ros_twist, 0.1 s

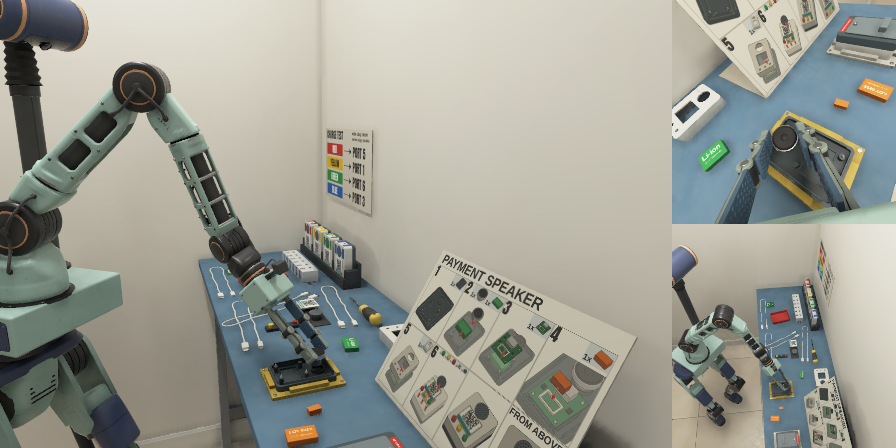R 573 169 883, 69 -7 -72, -10 -99 0, 38. Base. Camera 898 -672 1348, -30 93 -22, 95 31 0

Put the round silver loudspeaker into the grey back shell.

twist: {linear: {x: 0.006, y: 0.001, z: -0.005}, angular: {x: 0.00, y: 0.00, z: -0.04}}
gripper: {position: 0.000}
cmd_vel: {linear: {x: 0.000, y: 0.000}, angular: {z: 0.00}}
